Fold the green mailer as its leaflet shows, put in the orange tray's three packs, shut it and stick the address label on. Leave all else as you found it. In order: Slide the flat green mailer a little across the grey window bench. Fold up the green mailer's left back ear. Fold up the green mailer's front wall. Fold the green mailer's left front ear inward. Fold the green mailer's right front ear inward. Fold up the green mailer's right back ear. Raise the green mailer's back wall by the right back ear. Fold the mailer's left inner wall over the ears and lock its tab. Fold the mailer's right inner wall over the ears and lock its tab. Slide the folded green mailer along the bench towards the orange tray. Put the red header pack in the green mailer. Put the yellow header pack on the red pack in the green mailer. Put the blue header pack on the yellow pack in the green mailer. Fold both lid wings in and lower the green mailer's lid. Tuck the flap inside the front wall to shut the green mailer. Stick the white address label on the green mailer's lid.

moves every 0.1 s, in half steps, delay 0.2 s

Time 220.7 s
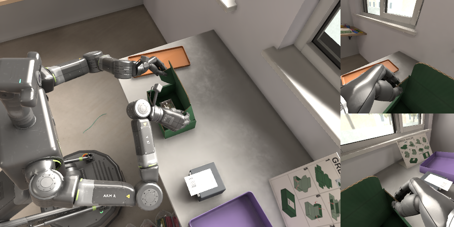C560 R517721377546570555577500436000t517541623i521554625m505553625r488549620l473551609e483725298 L497721431572569491487501401000t516457624i521444626m504446625r488449621l473449609e411730457

R469540499498492501500t501533482i499478489m500491495 L478542474499510503500
R470542496500486500500 L477544476499514503500t500466481r500502499
R472542495500486500500i499476489m502494497r500499500 L478546478500516500500
R475542496500486500500 L481548483500516500500
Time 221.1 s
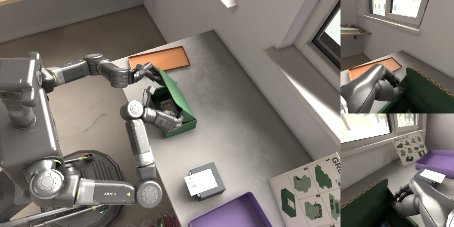C560 R511727377548569554575498434000t518542623i520556625m503551624r488548620l473551609e482728299 L492727427573568493489502401000t517457624i521442626m505445625r488450620l473449609e411733456

R477544497500486500500t499532482m501492496 L482550485498516501500
R482546497500488500500 L484552488499514503500
R485542497500488500500e489516469 L488548491498512504500e466518513
R491528501 L494534494
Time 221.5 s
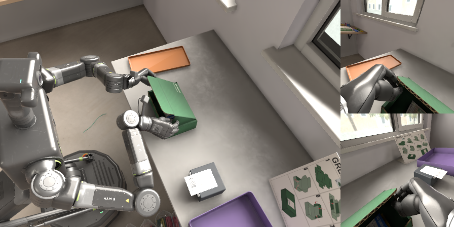C560 R507735375546568557580497440000t518541623i520557626m503552624r488547620l473551609e479733293 L488734425574567490482504402000t517457624i521441627m505445625r488452619l473449609e404739458

R495512503 Lt499466481
R496506505500496504500 Li498529486
Rt498532482i499475487m502491495r500499500
Ri499477489 Lt500469484i498526489m500509496
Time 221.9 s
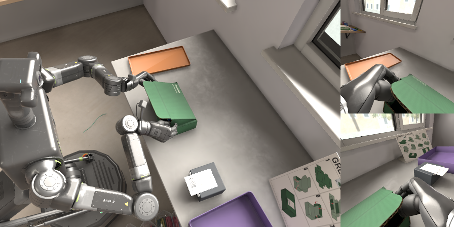C560 R506738374546567558581496441000t518541623i520557626m503552625r488547620l473551609e478735289 L486738425574566489481505402000t517458624i521441627m505445625r488452619l473449609e400741459

Rt495524488i499481492m501493496 L501508495t498485494i499513496m500504498
Rt494519491i499485494m501495497r500501501 L501506495498506504500t499500500i499500500m500499500
Rt493515494i500487496m500496498 Lt499501500i499499500m500498500r500499500l500499500
Rt493512495i502488496m501497498r499502501 L501502495t500501499i499499499m500497500r500498500l500498500
Rt494511496i501490497m500497499r499503502 L489498502t500502499i500499499m500497500r500497500l500497500
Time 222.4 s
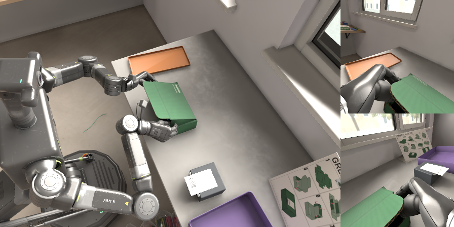C560 R506739374545567558581496441000t516540623i519557625m504552624r488546620l473551609e478735290 L486739425573567488480504402002t517459624i521439627m505445625r488452619l473449609e400741459

Rt495510496m500499499 L474494511t500504500i500498499m500496500r500495500l500495500
Ri500492497m500499500 L463492519t499511500i500494498m500491500r500490501l499486500
Rt495510496 L457490525t498517500i500490499m500486500r500486502l498483500
Rt496510497 L458490536t497520498i500487499m500483500r500482502l499484500e452488533
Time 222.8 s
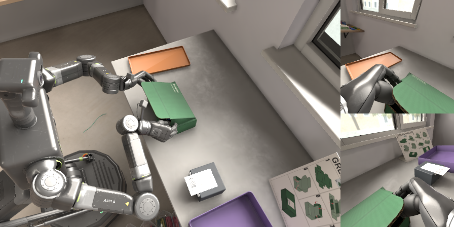C560 R506739375544567559581497442000t516538624i521556626m504551624r488546620l473551609e478735290 L483738426572568486478503402011t517465625i521437626m505441625r488447619l473445609e398741461

Rt496510497 L461490548t497520497i500485500m500484500r499481502l500484500e443482538
Ri500496499 L462486559500500500500t496518496i500484500m499482500r499479501l499480500e434478538
Rt500514496r500501500 L460482563503502501500t494515496i500483500m499482500r500483501l500480498
Rt499516495r500499500 L470458543516512504500t493513497i500483500m500481500r500479499l501483495
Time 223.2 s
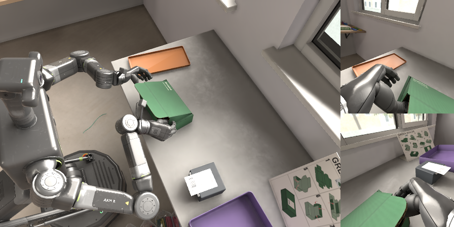C560 R505739376543567560582498443002t517533626i521550623m504551624r488548621l473551609e478735290 L476737432572567486478503403063t520499623i521421625m505422625r488426622l472423610e389739466

Rt500511496i499496498r500498499 L485430502535526508500t498509501i500486500m500482500r500480499l501486494
Ri499495498 L500408477547534510500t501503502i500490499m500487500r500482499l501489495
Rr501497498 L505404465551536512500t501498502i500493499l499491495e541432511
L513410458551538512500e547432505
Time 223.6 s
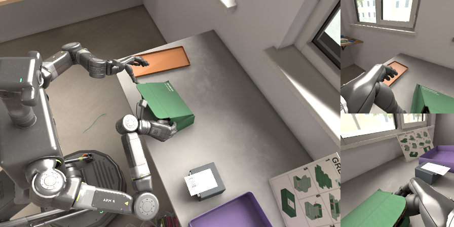C560 R505739375544567559582497443000t517537625i521552625m504551624r487550622l473551609e478735289 L471729439570571488470514406096t514514621i521402626m504401625r488403622l473404607e381732473

L520418451550540510500e550438499
Rt498510497 L534444443545540511500e552456490
L550468434540538509500e556468481
L558486429533536509500e555478475
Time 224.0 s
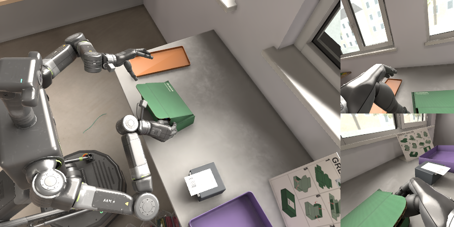C560 R506739375544568559582497443000t518536625i521552624m504551624r488550621l473551609e478735289 L474710430561579499441544432096t515512623i521394624m504394625r488393621l472395602e391719474

L560492428530538508500e553480472
L559494431530538508500e552480470
L560496433530536508500e551480468
L555502436525528507500e550482466
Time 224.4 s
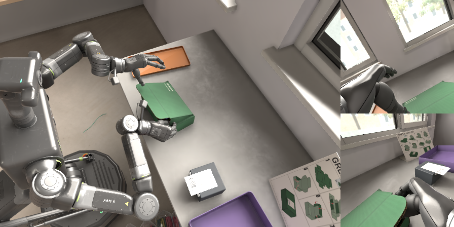C560 R506739375544568559582497443000t517536625i521552624m504551624r488550621l473551609e478735289 L486707416555583503423553463096t515512623i521395624m504394625r488393621l472395602e403713469

L546510441517518506500
L537520448511508503500
L529522455
L518518471499498498500
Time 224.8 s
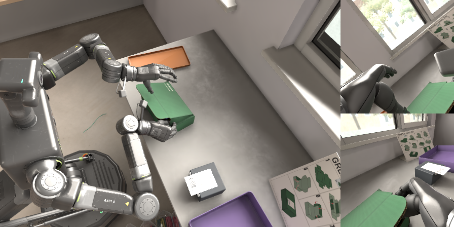C560 R506739375544568559582497443000t517536625i521552624m504551624r488550621l473551609e478736289 L497708403552585508416552486096t515512623i521395624m504394625r488393621l472395602e413709462

Rt497509497i500495498r500498499 L506508487
hold
L496498500500500500500
hold
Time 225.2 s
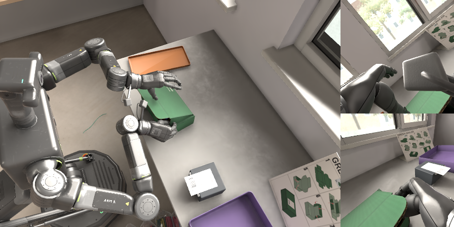C560 R506739375544568559582497443000t517536625i521552624m504551624r487550621l473551609e478736289 L501712398552585509416553486096t515512623i521395624m504394625r488393621l472395602e419711456

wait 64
L497500499
Rt498504499i500498499r500499499 L492510502500502500500
R499498498t500499500i500501500r500501500 L485520506500506500500
R499496498m500501500l500501500 L487518505
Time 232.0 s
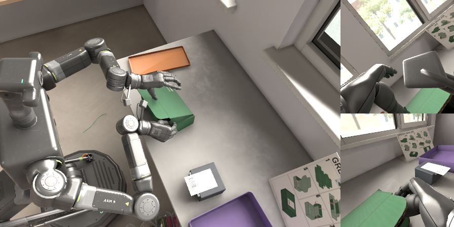C560 R506739375544568559582497443000t517536625i521551624m504551624r487550621l473551609e478736289 L500712398552585509416553486096t515512623i521395624m504394625r488393621l472395602e418711456

R496492498t500499500i500502500m500502500r500502500l500502500
R486490485t500499500i500503500m500503500r500503500l500503500
R477490469t500497499i500504500m500504500r500504500l500504500 Lt500503499
R472492461t499492499i500510501m500512501r500514501l499512500 Lt500504499
